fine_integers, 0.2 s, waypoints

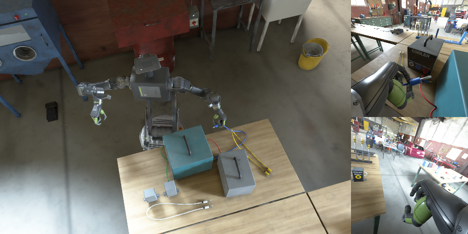R 402 -300 338, 34 24 -91, 91 -34 26, 16, tips 17 25 106, 17 68 107, 6 44 74, -10 40 66, -22 39 59. L 316 529 208, 54 -25 -80, -44 -90 -2, 0, tips 16 -36 106, 20 -54 108, 6 -45 62, -10 -43 55, -22 -42 51. Base. Camera 1311 412 2040, -50 -10 -86, -9 99 -6
40160,-30048,33813,24709,18019,6703,1564,1712,2527,10616,1734,6786,10736,604,4396,7439,-968,4001,6617,-2150,3898,5934,31640,52940,20841,27919,-6587,9292,0,1634,-3648,10599,1998,-5438,10792,619,-4523,6220,-1036,-4337,5545,-2201,-4232,5065,0,0,0

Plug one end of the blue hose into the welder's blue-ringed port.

40173,-30017,33819,24831,17931,6655,1651,1740,2512,10703,1750,6861,10754,602,4432,7501,-969,4004,6600,-2098,3984,5869,32538,54268,29341,27057,-5278,11849,51,2028,-5455,9491,2316,-3732,9580,620,-4446,6286,-1070,-4384,5587,-2160,-4232,5074,5,37,5
